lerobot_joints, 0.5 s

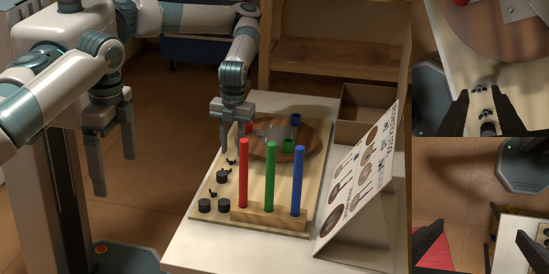R joints 99 81 -67 140 -63 109 -115, 331 -390 330, 0 1 -100, 2 100 1, 128. L joints 79 43 -98 130 73 -84 -7, 440 178 62, 0 0 -100, 99 -10 0, 41. Torso joints 663. Base. Camera 776 -1236 944, -25 83 -50, 96 27 -2
{"right_j1.pos": 99.4, "right_j2.pos": 81.3, "right_j3.pos": -66.9, "right_j4.pos": 140.1, "right_j5.pos": -63.3, "right_j6.pos": 108.6, "right_j7.pos": -115.0, "right_grip.pos": 100, "left_j1.pos": 78.9, "left_j2.pos": 43.3, "left_j3.pos": -98.1, "left_j4.pos": 130.3, "left_j5.pos": 73.3, "left_j6.pos": -83.6, "left_j7.pos": -7.4, "left_grip.pos": 32, "t1.pos": 663.1, "forward.pos": 0.0, "left.pos": 0.0, "turn_left.pos": 0.0}

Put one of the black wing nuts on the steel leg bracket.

{"right_j1.pos": 99.4, "right_j2.pos": 81.2, "right_j3.pos": -66.9, "right_j4.pos": 140.1, "right_j5.pos": -63.3, "right_j6.pos": 108.6, "right_j7.pos": -114.9, "right_grip.pos": 100, "left_j1.pos": 78.7, "left_j2.pos": 43.1, "left_j3.pos": -98.2, "left_j4.pos": 130.7, "left_j5.pos": 73.2, "left_j6.pos": -83.7, "left_j7.pos": -6.2, "left_grip.pos": 32, "t1.pos": 663.0, "forward.pos": 0.0, "left.pos": 0.0, "turn_left.pos": 0.0}
